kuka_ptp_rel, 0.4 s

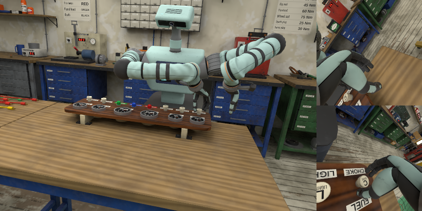R joints 100 16 -70 91 -92 75 119, 335 170 86, 0 -1 -100, -65 76 -1, 40, tips 12 13 105, 20 66 105, 6 66 105. L joints 123 76 -114 107 -95 125 -13, 407 299 119, 0 0 -100, 97 -25 0, 36, tips 13 -15 104, 19 -64 105, 5 -64 105. Torso joints 167. Base. Camera 1294 146 390, -94 -17 -30, -20 98 6

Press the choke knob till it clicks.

R: PTP_REL {A1 -0.16, A2 -0.06, A3 -0.16, A4 0.02, A5 -0.11, A6 -0.17, A7 0.03}
R: GRIP(40.1)
L: PTP_REL {A1 0.00, A2 0.06, A3 -0.02, A4 0.02, A5 -0.02, A6 -0.01, A7 -0.03}
